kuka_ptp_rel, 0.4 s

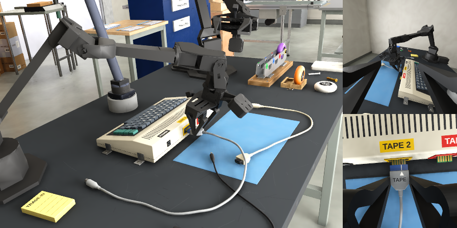R joints 49 45 58 11 89 44, 362 -63 31, -28 -2 -96, -7 100 0, 29. L joints 22 -21 144 106 55 57, 298 201 236, 26 -96 -13, -96 -27 5, 66. Camera 835 -722 442, -60 69 -41, 78 62 -8

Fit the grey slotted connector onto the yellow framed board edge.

R: PTP_REL {A1 0.33, A2 -0.78, A3 1.67, A4 0.60, A5 -0.52, A6 -0.05}
R: GRIP(18.8)
